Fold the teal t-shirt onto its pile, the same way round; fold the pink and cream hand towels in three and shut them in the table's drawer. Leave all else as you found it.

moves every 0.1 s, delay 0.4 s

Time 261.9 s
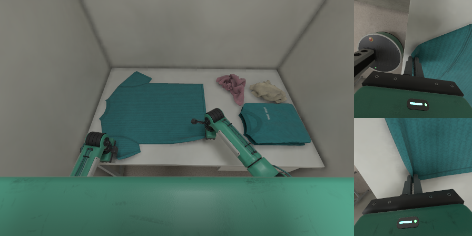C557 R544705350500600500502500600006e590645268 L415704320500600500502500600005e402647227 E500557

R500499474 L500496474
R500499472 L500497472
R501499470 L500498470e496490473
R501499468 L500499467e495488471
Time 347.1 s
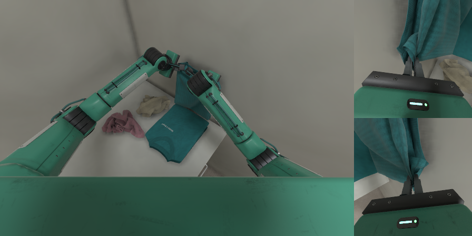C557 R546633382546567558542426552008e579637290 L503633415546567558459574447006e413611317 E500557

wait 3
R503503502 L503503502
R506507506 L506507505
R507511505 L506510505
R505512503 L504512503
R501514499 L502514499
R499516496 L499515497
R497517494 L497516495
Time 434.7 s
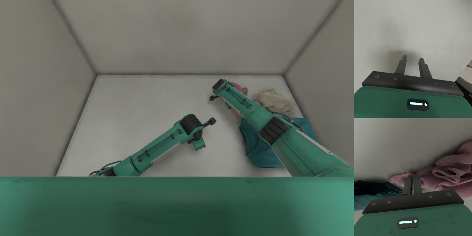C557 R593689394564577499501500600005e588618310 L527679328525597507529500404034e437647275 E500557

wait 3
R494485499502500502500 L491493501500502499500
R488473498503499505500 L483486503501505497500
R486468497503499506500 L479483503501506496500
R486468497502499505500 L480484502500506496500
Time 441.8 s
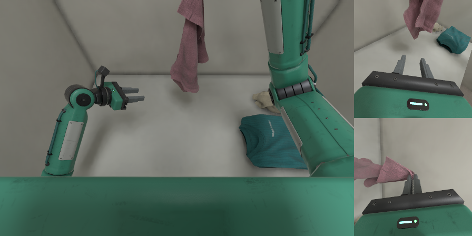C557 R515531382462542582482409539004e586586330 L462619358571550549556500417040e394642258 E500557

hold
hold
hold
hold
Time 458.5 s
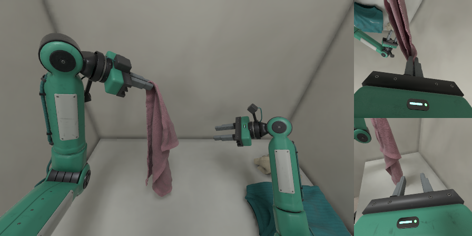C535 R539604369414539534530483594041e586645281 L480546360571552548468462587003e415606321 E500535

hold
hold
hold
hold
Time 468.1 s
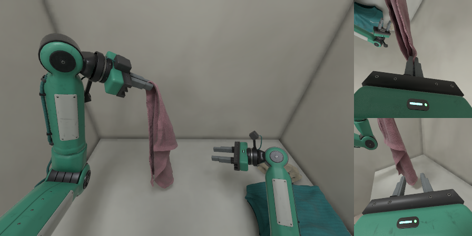C535 R537621360409526533534500594041e578655262 L480546360571552548468462587003e415606321 E500535

hold
hold
hold
hold
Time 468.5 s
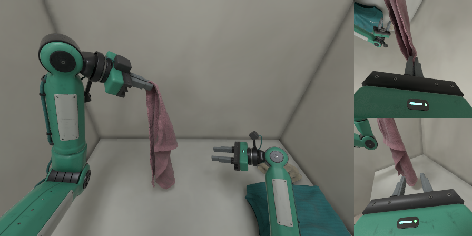C535 R537621360409526533534500594041e578655262 L480546360571552548468462587003e415606321 E500535

hold
hold
hold
hold
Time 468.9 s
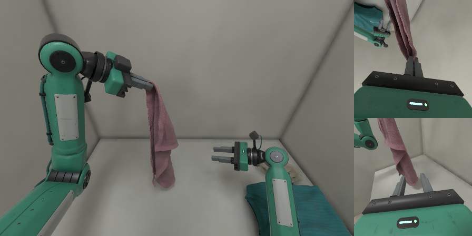C535 R537621360409526533534500594041e578655262 L480546360571552548468462587003e415606321 E500535

hold
hold
hold
hold
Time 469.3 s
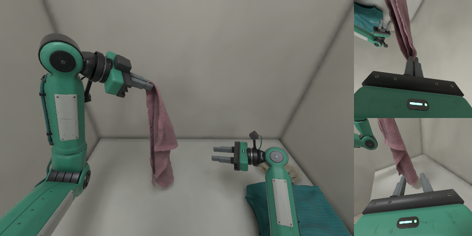C535 R537621360409526533534500594041e578655262 L480546360571552548468462587003e415606321 E500535

hold
hold
hold
hold
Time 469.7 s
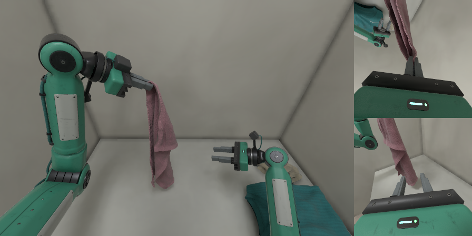C535 R537621360409526533534500594041e578655262 L480546360571552548468462587003e415606321 E500535

hold
hold
hold
hold
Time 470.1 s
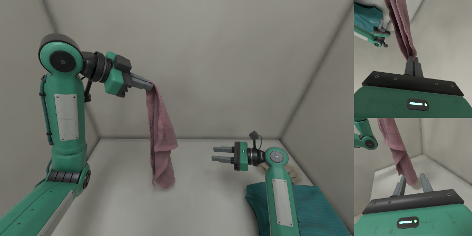C535 R537621360409526533534500594041e578655262 L480546360571552548468462587003e415606321 E500535

hold
hold
hold
hold
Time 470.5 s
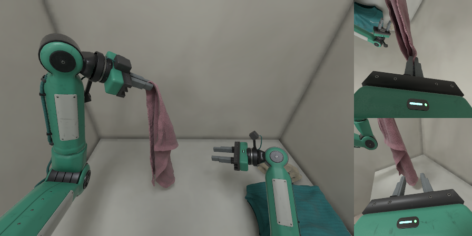C535 R537621360409526533534500594041e578655262 L480546360571552548468462587003e415606321 E500535

hold
hold
hold
hold
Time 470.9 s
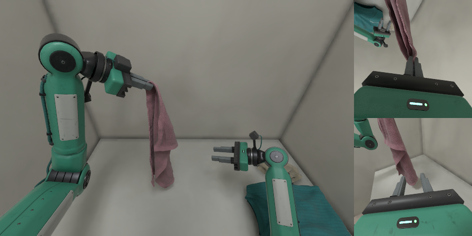C535 R537621360409526533534500594041e578655262 L480546360571552548468462587003e415606321 E500535

hold
R499504503500505499500 L500500501500497500500
R499508507499509499500 L501500505500494500500
R499508508499511499500 L501500507501493500500
R498507509499511498500 L502500508501492501500
R497506509499511498500 L502501510501490501500
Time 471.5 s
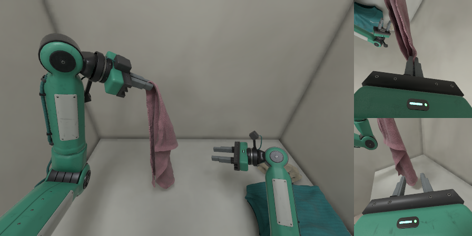C535 R537621360409526533534500594041e578655262 L480546360571552548468462587003e415606321 E500535

R496505509499511498500e484503496 L502501513501489500500
R495505509499511498500 L503501517501488500500
R493504509499511498500 L503501519501488501500
R493503509499511498500 L504501522502488501500
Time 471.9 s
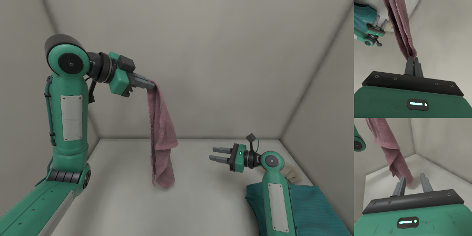C535 R537624364416528546548501588041e574657258 L480547364565552555460461583003e416605321 E500535

R493501508499511499500 L505502524502488501500
R493501508498511499500 L505502525501488501500
R492501509498511498500 L505502526501488500500
R492500509499511498500 L505502527502488500500e519501503
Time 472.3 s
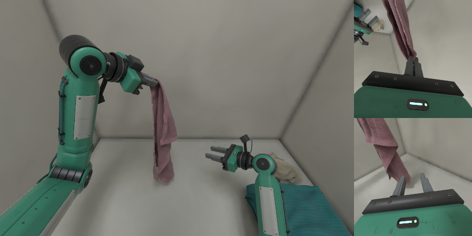C535 R535627368425531559562501579041e568658256 L482547371554552566447460575003e417604322 E500535

R491500509499511498500 L505503528502488501500e531506502
R491500509499511499500 L505503528502488501500e538507500
R492499508499510499500 L505502525501489501500e537506499
R495499504499506499500e493499502 L503501514501492500500e524503499
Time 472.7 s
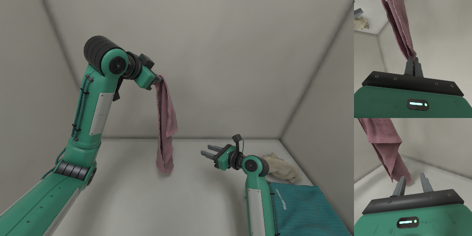C535 R531628373437535569574501567041e560658255 L484549383541552575435458564003e421602324 E500535

R499499501500502499500e514501503 L501500503501497500500e508502499
R500499499e524501503 Le501501499
R498499500501502500497e517501501 L500499503501498500500
R494497505504507502500e494501496 L502500514501493500500e516500500
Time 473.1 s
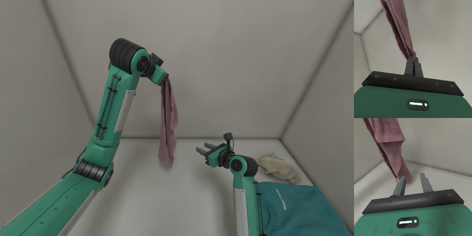C535 R527628377449537578584501554041e550658255 L486550396527551582426457551003e435604324 E500535

R489495509507511502500 L504502522501490501500e528499499
R486494510508512502500 L505503524501488501500e530498499
R487493508508510502500e481499495 L503501519501489501500e525498499
R493495503e510501501 L501500508e513499499
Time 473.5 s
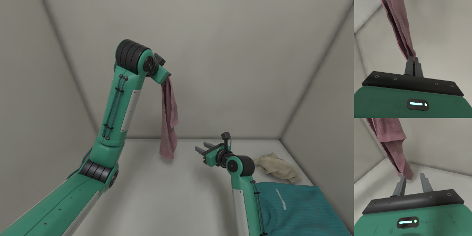C535 R527628378452537580586500552038e556658255 L487551398524550583424456548003e437604324 E500535

R499497500501502500500e528502506 L501499501501498500500
R501499499e534501508
Re534500509
R497498501501501501497e523500508 L500499501501498500500
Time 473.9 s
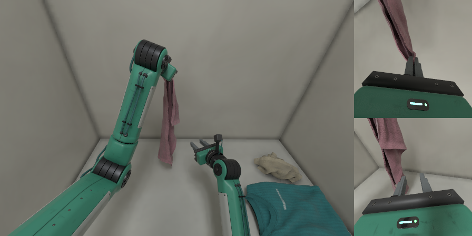C535 R522626382464526590593498537038e546658251 L488552408510550586418455535003e449603324 E500535

R489493505505506502500e494500504 L501500509501494500500e515498499
R486491507506509502500e475499500 L502500512501492501500e522497498
R490494503e490498503 L501500506e514498498
Re512499507 L499499500501498500500
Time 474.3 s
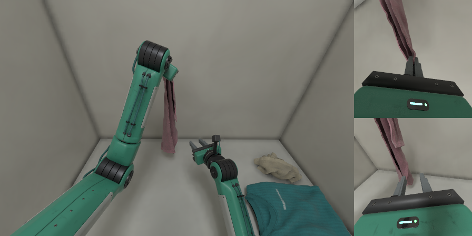C535 R521626382466526591593497536038e558658254 L488552409508549587418455534003e450603323 E500535

R499498499501501500500e516499508 L500499499500498500500
R492493504504505501500e486498503 L501499503500495500500
R484489508507509501500e460497499 L501500507501491500500
R486491505505507501500e477498503 L499500505501493500500
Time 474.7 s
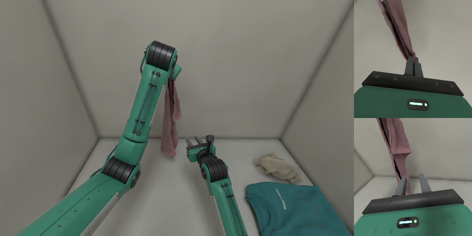C535 R517623385474520594596498527035e555658254 L489553412501548588416454527003e456603323 E500535

Re511499509
Re528499514
Re531498515
R496496501502503501497e509497512 L501499501501499500500
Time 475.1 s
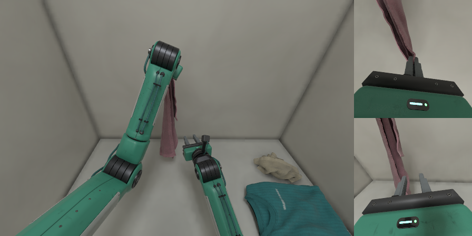C535 R514621387480514597598498520035e549658255 L489553415494548587414453520003e457601323 E500535

R485489506505507501500e474496505 L500499504501497500500e508498499
R480488506506508501500e469496505 L499500503501496500500e511498498
R489493502e494497509 Le506499499
Re515498513
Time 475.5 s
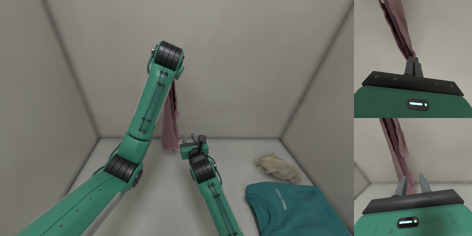C535 R513620387483513598598498518035e558657259 L489553415493548587413453518003e458601323 E500535

R499497501501502501500e511497512 L502499499500499500500
R489490505504506502500e481495508 L502499501500497501500e509498498
R482487507506508501500e467494506 L499499502500496501500e513498497
R486491503504506500500e478495505
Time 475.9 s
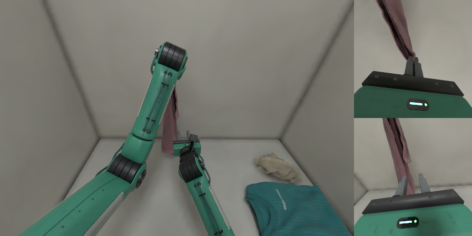C535 R508617390491506599600498509032e552656261 L490553417489547588413453514003e462600322 E500535

R495496500
hold
hold
hold
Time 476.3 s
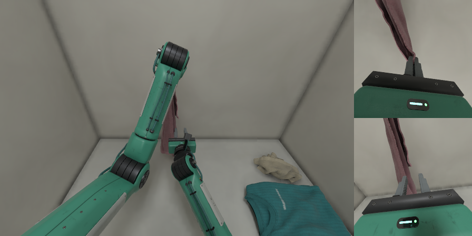C535 R503614392499501600600500501032e547654265 L490554418486547587413452512003e464600322 E500535

hold
hold
hold
hold
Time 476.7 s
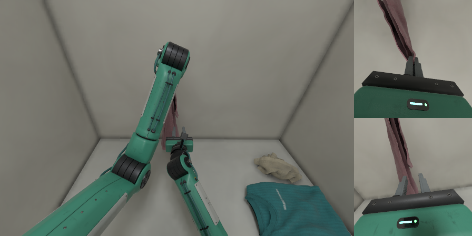C535 R502613392501500600600500499032e545654265 L490554418486547587413452511003e464600322 E500535

hold
hold
hold
hold
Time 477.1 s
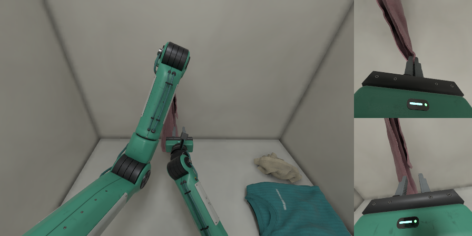C535 R503613392501500600600500499032e545654265 L490554418486547587413453511003e465600322 E500535

hold
hold
hold
hold
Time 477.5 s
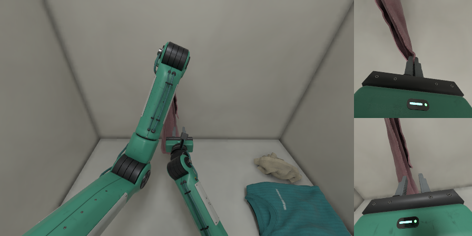C535 R502613392501500600600500499032e545654265 L490554418486547587413452511003e464600322 E500535

hold
hold
hold
hold
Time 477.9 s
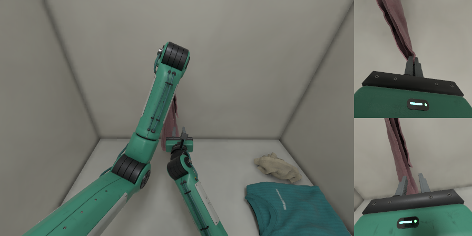C535 R503613392501500600600500499032e545654265 L490554418486547587413452511003e464600322 E500535

hold
hold
hold
hold
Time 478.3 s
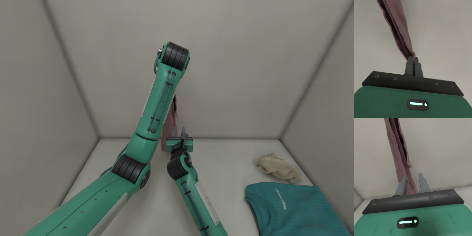C535 R503613392501500600600500499032e545654265 L490554418486547587413452511003e464600322 E500535

hold
hold
hold
hold
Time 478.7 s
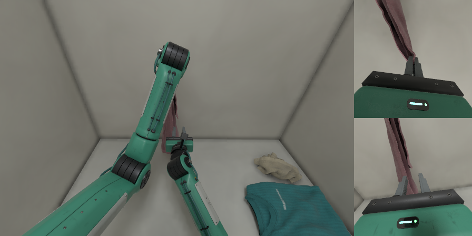C535 R502613392501500600600500499032e545654265 L490554418486547587413452511003e464600322 E500535

hold
hold
hold
hold
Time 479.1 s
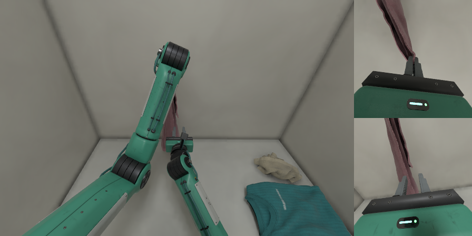C535 R502613392501500600600500499032e545654265 L490554418486547587413452511003e464600322 E500535

hold
hold
hold
hold
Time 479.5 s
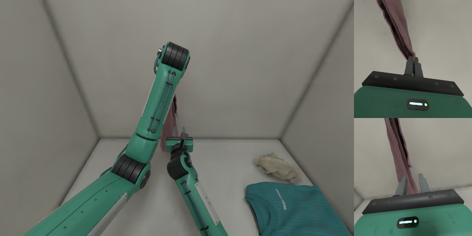C535 R502613392501500600600500499032e545654265 L490554418486547587413452511003e464600322 E500535

hold
hold
hold
hold
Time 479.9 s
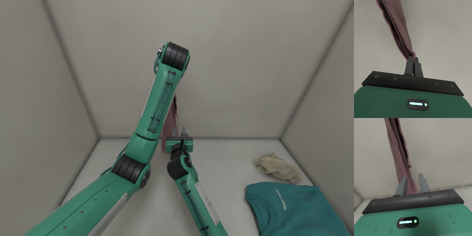C535 R502613392501500600600500499032e545654265 L490554418486547587413452511003e464600322 E500535

hold
hold
hold
hold
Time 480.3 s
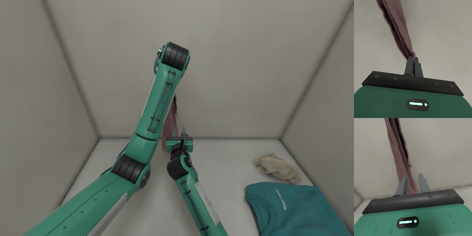C535 R502613392501500600600500499032e545654265 L490554418486547587413452511003e464600322 E500535

hold
hold
hold
hold
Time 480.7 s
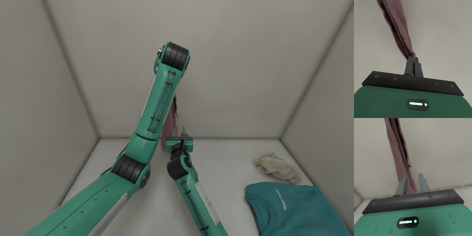C535 R502613392501500600600500499032e545654265 L490554418486547587413452511003e464600322 E500535

hold
hold
hold
hold
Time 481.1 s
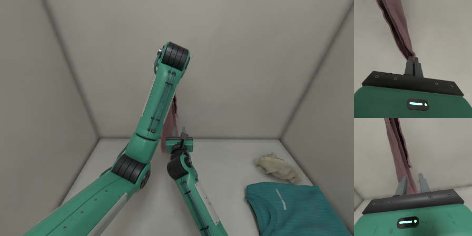C535 R502613392501500600600500499032e545654265 L490554418486547587413452511003e464600322 E500535

hold
hold
hold
hold
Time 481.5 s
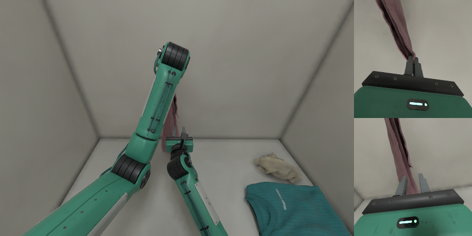C535 R502613392501500600600500499032e545654265 L490554418486547587413452511003e464600322 E500535

hold
hold
hold
hold
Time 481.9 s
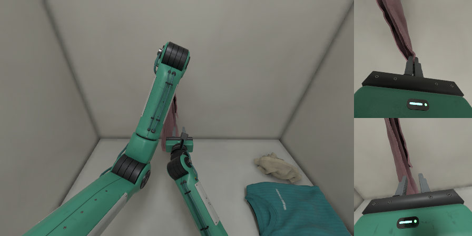C535 R502613392501500600600500499032e545654265 L490554418486547587413452511003e464600322 E500535

hold
hold
hold
hold
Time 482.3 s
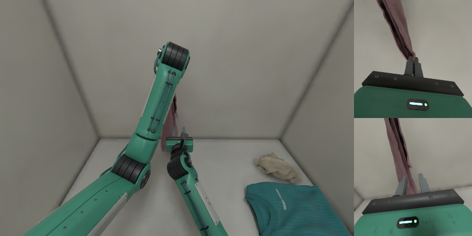C535 R502613392501500600600500499032e545654265 L490554418486547587413452511003e464600322 E500535

hold
hold
hold
hold
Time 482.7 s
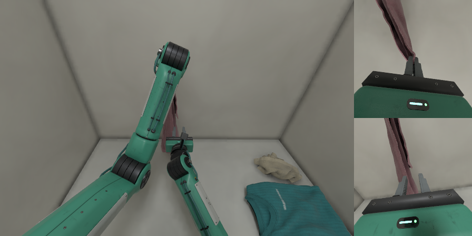C535 R502613392501500600600500499032e545654265 L490554418486547587413452511003e464600322 E500535

hold
hold
hold
hold
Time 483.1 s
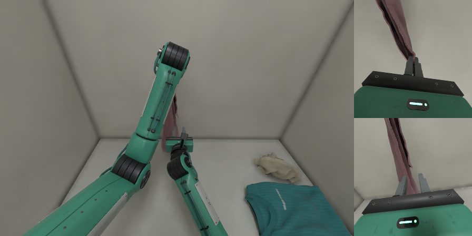C535 R502613392501500600600500499032e545654265 L490554418486547587413452511003e464600322 E500535

hold
hold
hold
hold
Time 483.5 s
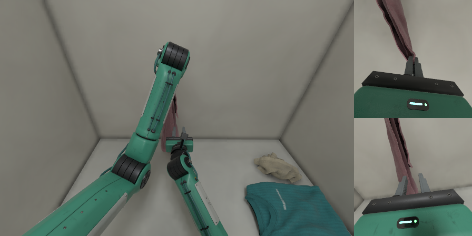C535 R502613392501500600600500499032e545654265 L490554418486547587413452511003e464600322 E500535

hold
hold
hold
hold
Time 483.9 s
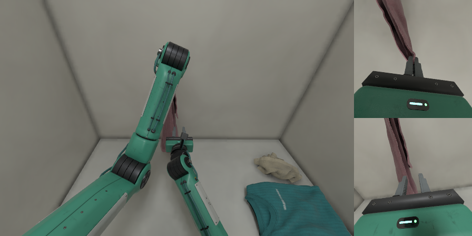C535 R502613392501500600600500499032e545654265 L490554418486547587413452511003e464600322 E500535

hold
hold
hold
hold
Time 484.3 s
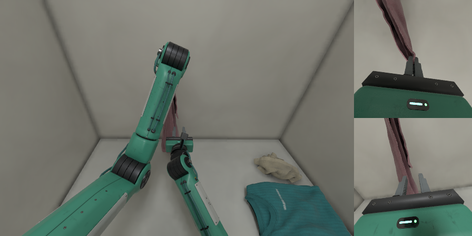C535 R502613392501500600600500499032e545654265 L490554418486547587413452511003e464600322 E500535

hold
hold
hold
hold
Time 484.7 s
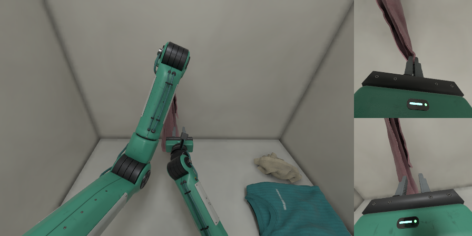C535 R502613392501500600600500499032e545654265 L490554418486547587413452511003e464600322 E500535

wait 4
R499501511505501500496e499497509
R499503523510503500495e503494519
R499504527512503500500e501492521
R499502525512503500500e496492518
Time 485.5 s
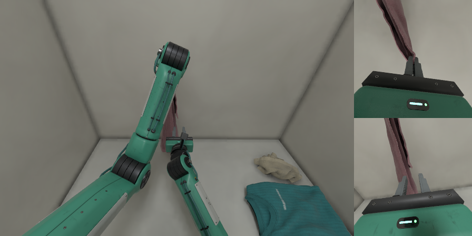C535 R502613392501500600600500499032e545654265 L490554418486547587413452511003e464600322 E500535

R499500521511503500500
R499499517510503499500
R500498515507501499500
R501498514503500500497
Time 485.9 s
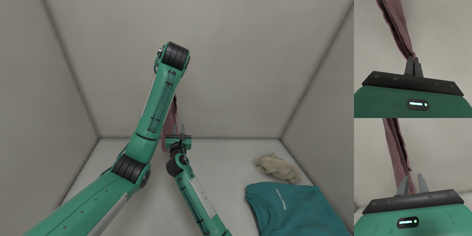C535 R502615401504488599600500496027e546652270 L490554418486547587413452511003e464600322 E500535

R501497513
R500497511
R500496510
R500495508
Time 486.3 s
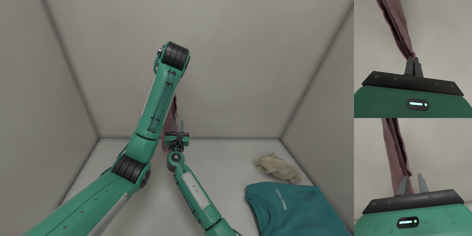C535 R502615409507474596600500492027e546649278 L490553417486547587413453511003e465600322 E500535

R501494507
R502494505
R501496502
hold
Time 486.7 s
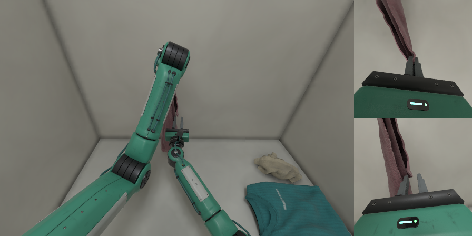C535 R502614415507474596600500493024e546646283 L490553417486547587413452511003e464600321 E500535

R500498498
hold
hold
hold
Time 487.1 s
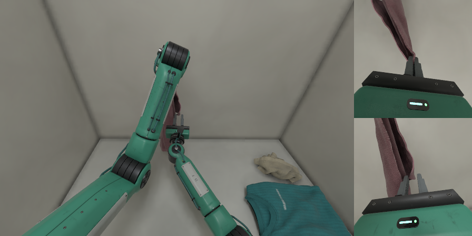C535 R503612418507474596600500493024e545644285 L490553417486547587413452511003e464600321 E500535

hold
hold
hold
hold
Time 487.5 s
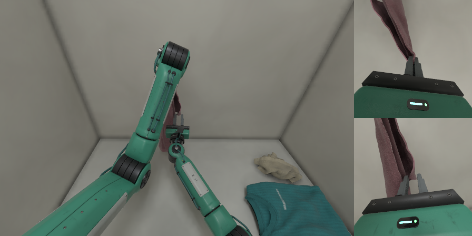C535 R503612418507474596600500493024e545644285 L490553417486547587413452511003e464600321 E500535

hold
hold
hold
hold
